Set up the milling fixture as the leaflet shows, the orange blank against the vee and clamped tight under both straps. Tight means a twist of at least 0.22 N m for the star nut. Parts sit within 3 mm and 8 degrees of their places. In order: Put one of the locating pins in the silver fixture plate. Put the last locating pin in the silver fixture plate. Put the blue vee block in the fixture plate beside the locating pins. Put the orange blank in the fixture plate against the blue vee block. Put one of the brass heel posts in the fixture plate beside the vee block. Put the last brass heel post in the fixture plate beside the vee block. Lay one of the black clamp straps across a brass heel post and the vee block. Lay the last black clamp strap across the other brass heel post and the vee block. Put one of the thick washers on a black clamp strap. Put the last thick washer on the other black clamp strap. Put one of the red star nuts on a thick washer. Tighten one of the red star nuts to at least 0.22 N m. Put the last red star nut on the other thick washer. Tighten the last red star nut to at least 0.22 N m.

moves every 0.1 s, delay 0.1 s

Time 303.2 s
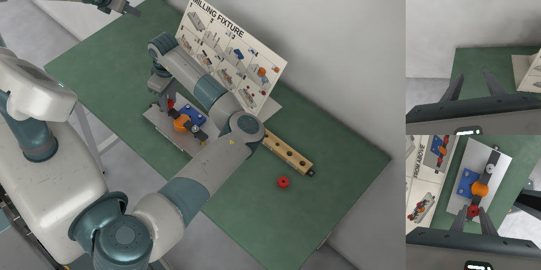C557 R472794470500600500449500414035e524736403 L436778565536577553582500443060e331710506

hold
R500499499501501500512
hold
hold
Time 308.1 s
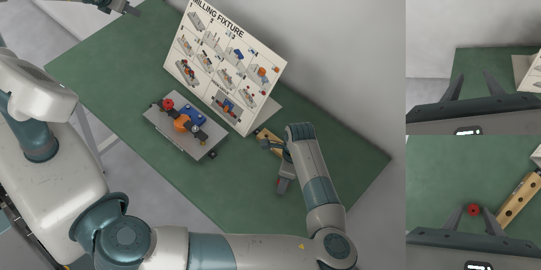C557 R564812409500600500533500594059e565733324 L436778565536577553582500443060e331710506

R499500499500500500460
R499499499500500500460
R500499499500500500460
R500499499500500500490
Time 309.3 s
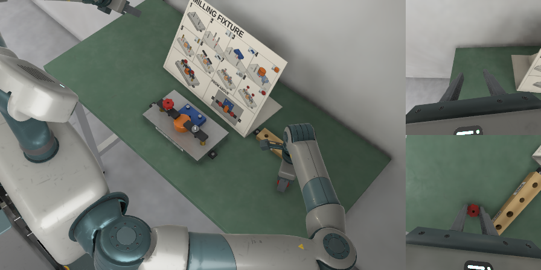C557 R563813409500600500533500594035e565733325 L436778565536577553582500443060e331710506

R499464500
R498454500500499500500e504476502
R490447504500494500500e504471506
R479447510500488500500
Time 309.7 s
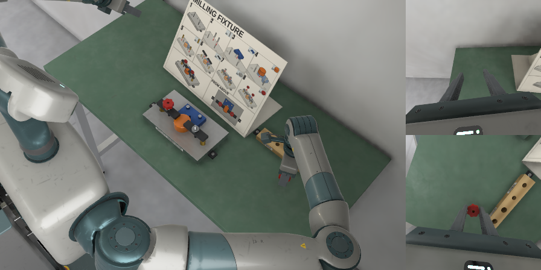C557 R563800410500600500532500595035e567726324 L436778565536577553582500443060e331710506

R464455519500480500500
R452465526500473500500
R443475531500468500500
R439480532500466501500
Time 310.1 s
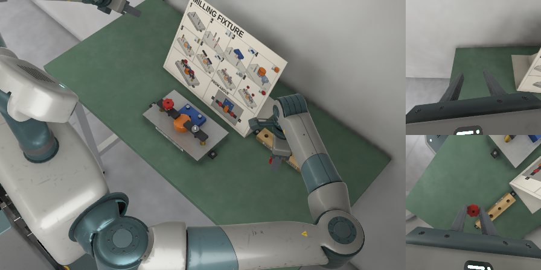C557 R550787417501600500506500600035e567720333 L436778565536577553582500443060e331710506

R437483533500465501500
R437485533500465501500
R437488533500465500500
R436491534500465500500
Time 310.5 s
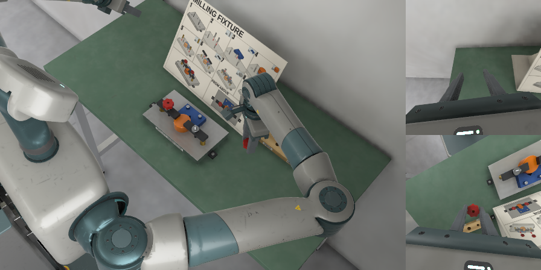C557 R530782429500600500468500595035e563718350 L436778565536577553582500443060e331710506

R436493534500465500500
R436496534500465501500
R437497533501465501500
R439499532501466501500
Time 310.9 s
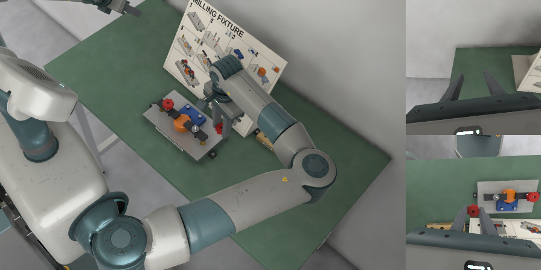C557 R509781440500600500434500575035e556717369 L436778565536577553582500443060e331710506

R449506526501472500500
R462514519501479500500
R478519511500488500500
R489520504
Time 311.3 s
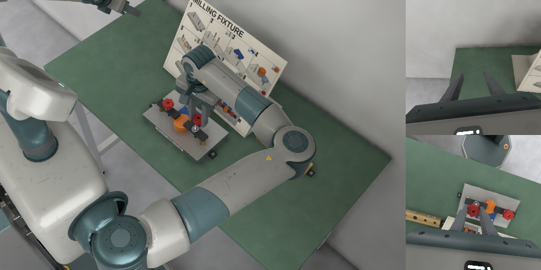C557 R495784448500600500416500555035e548719381 L436778565536577553582500443060e331710506

R497514501
hold
R500502498501500500500
hold
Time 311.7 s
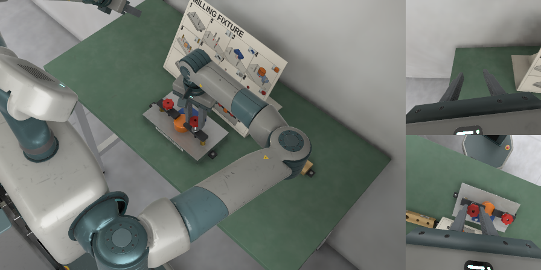C557 R494788449500600500415500553035e547721382 L436778565536577553582500443060e331710506

hold
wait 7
R500500499
R500502499
R500503499
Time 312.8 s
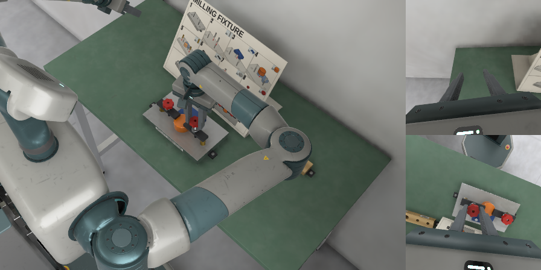C557 R494788448500600500415500553035e548722382 L436778565536577553582500443060e331710506

R500504499
R500504499
R500504499
R500505499
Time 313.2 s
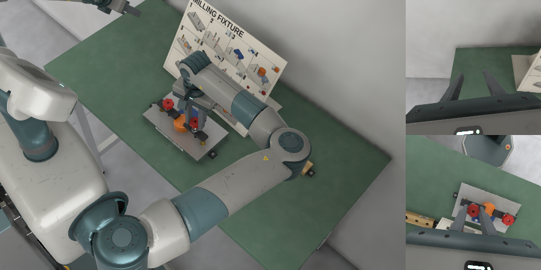C557 R494790449500600500415500553035e547723381 L436778565536577553582500443060e331710506

R500506499
R500507498
R500506498
R500504498
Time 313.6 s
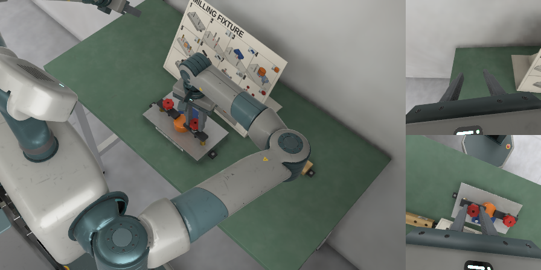C557 R495792449500600500415500553035e547724381 L436778565536577553582500443060e331710506

hold
hold
R500500499500522500500
R500500499500544500500
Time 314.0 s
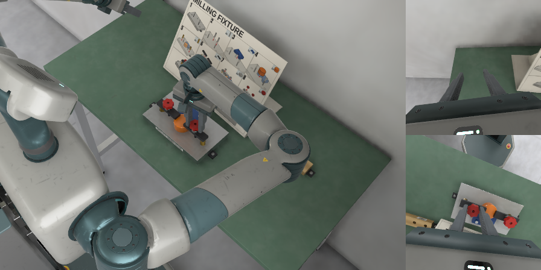C557 R495793449500600500416500554035e547724381 L436778565536577553582500443060e331710506

R500500499500562500500
R500500499500568500500
R500500499500570500500
R500500499500570500500e498507501
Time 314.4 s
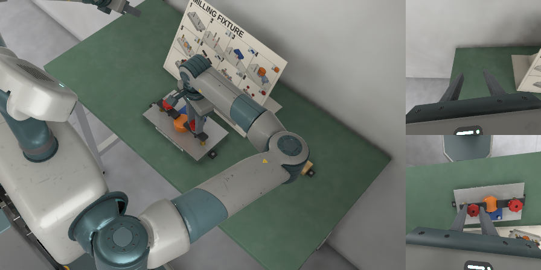C557 R494793449500600500464500593035e547727381 L436778565536577553582500443060e331710506

R500500499500570500500
R500500498500570500500
R500500498500571500500
R500500498500571500500
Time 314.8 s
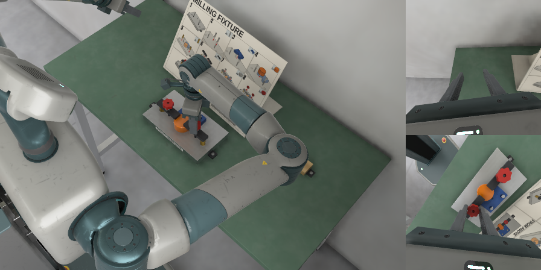C557 R494793449500600500541500591035e547729381 L436778565536577553582500443060e331710506

R500500498500571500500
R500500498500570500500
R500500498500570500500
R500500498500570500500
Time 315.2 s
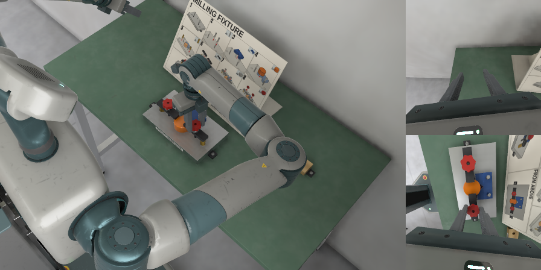C557 R495793449500600500593500536035e546733381 L436778565536577553582500443060e331710506

R499500498500571500500
R499500498500571500500
R499500498500571500500
R499500498500570500500e499502501
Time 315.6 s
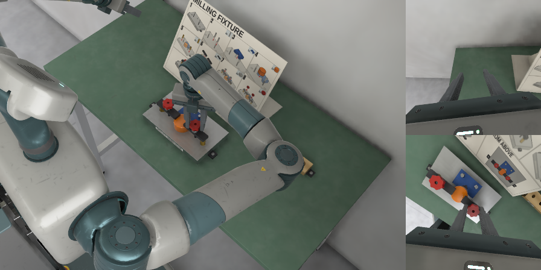C557 R495793449500600500591500459035e545737381 L436778565536577553582500443060e331710506

R499500498500570500500
R499500498500570500500e499501501
R499500498500570500500
R499500498500570500500
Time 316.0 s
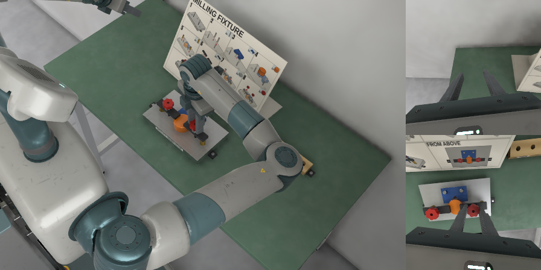C557 R495793449500600500536500407035e545738381 L436778565536577553582500443060e331710506

R499500498500570500500
R499500498500567500500
R499500498500549500500
hold
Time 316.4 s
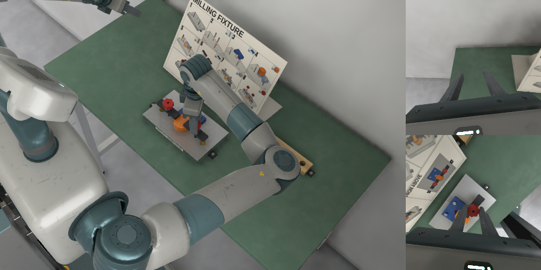C557 R495793449500600500461500408035e543742381 L436778565536577553582500443060e331710506

hold
R499500499500503500500
hold
hold
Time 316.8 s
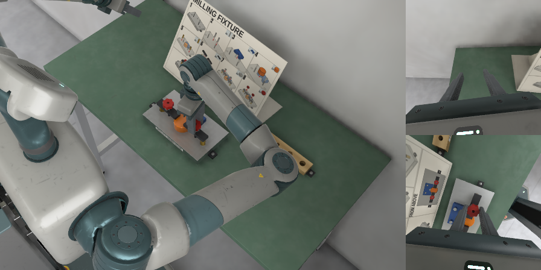C557 R495793449500600500447500415035e543743381 L436778565536577553582500443060e331710506

hold
R499500499500500500511
hold
hold
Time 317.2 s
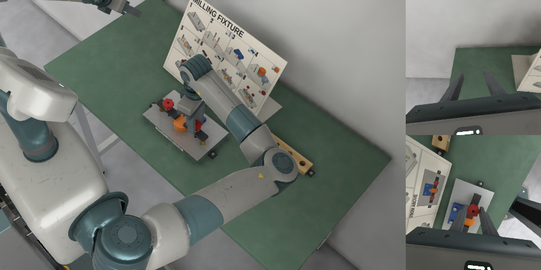C557 R495793449500600500447500415046e543743381 L436778565536577553582500443060e331710506

hold
R500499498500487500500e505485501
R500499498500465500500e507475502
R500498498501444500500
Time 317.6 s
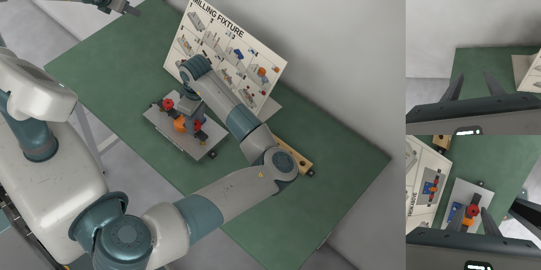C557 R495794449500600499458500409046e544740381 L436778565536577553582500443060e331710506

R500498499501432500500
R500498499500428500500
R500499499500426500500
R500499499500426500500
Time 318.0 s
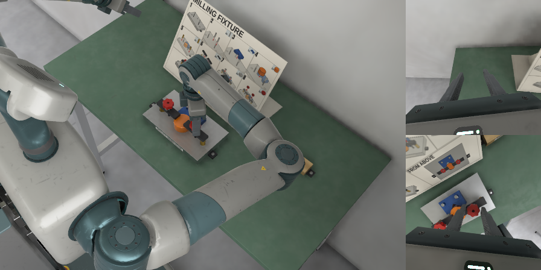C557 R495793449500600500533500406046e546733381 L436778565536577553582500443060e331710506

R500499498500426501500
R500499498500426501500
R500498498500425500500
R500499499500425500500
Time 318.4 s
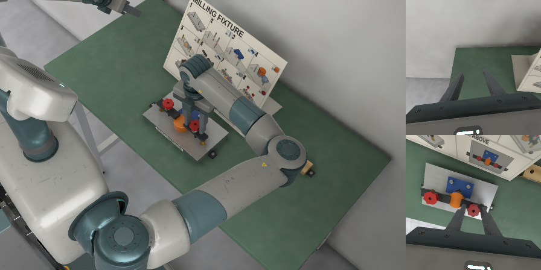C557 R495793449500600500592500460046e546729381 L436778565536577553582500443060e331710506

R499499499500425500500
R500499499500426500500
R500499498500426501500
R500499498500426501500
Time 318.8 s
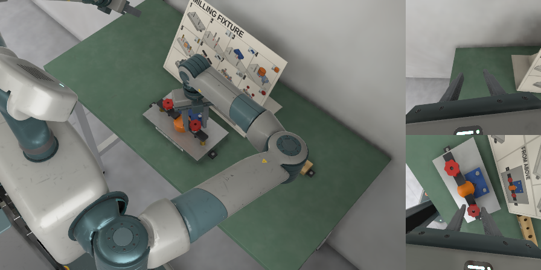C557 R494793449500600500591500541046e547726382 L436778565536577553582500443060e331710506

R500498499500426501500
R500499499500426500500
R500499499500426500500
R500499498500425500500
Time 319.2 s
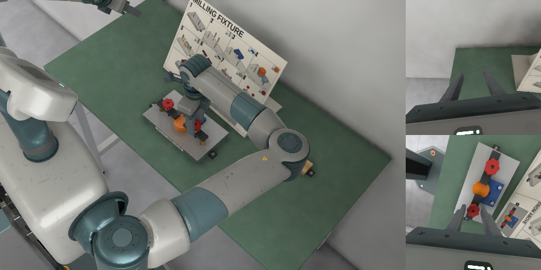C557 R495793449500600500532500595046e547723382 L436778565536577553582500443060e331710506

R500498498500425500500
R500499498500425500500
R500499499500426500500
R500499499500426500500
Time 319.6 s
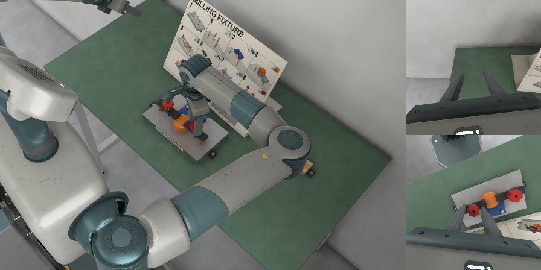C557 R495793448500600500451500587046e547721382 L436778565536577553582500443060e331710506

R499499499500426500500
R499499499500426500500
R499499498500426500500
R500499498500438500500
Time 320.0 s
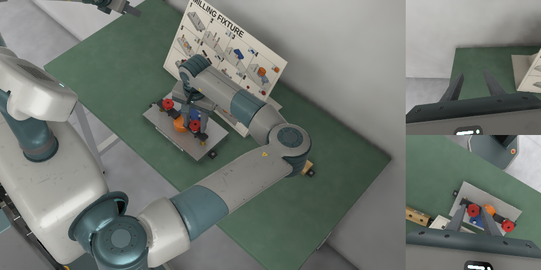C557 R494793449500600500403500523046e547719382 L436778565536577553582500443060e331710506

R500499498500460500500
R500499499500481500500
hold
R500499499
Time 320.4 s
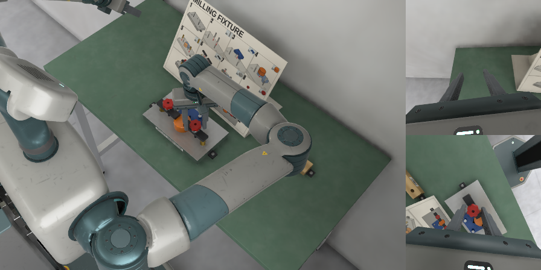C557 R494793449500600500401500488046e547718382 L436778565536577553582500443060e331710506

hold
R500499498500500500460
R500499498500500500460
R500499499500500500461
hold
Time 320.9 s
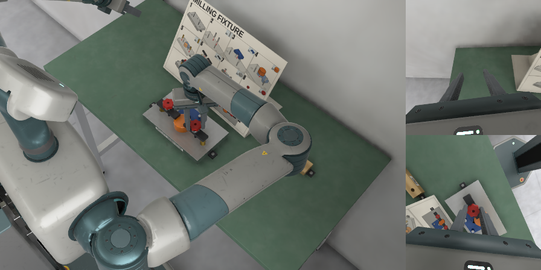C557 R495793449500600500401500488035e547718382 L436778565536577553582500443060e331710506

R499499499500512500500
R499499499500532500500
R499499499500552500500
R499499499500564500500
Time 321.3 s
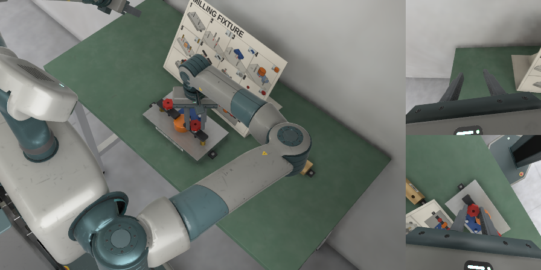C557 R495793449500600500401500515035e547718382 L436778565536577553582500443060e331710506

R499499498500568500500
R500499498500569500500
R500499498500570500500
R500499498500570500500
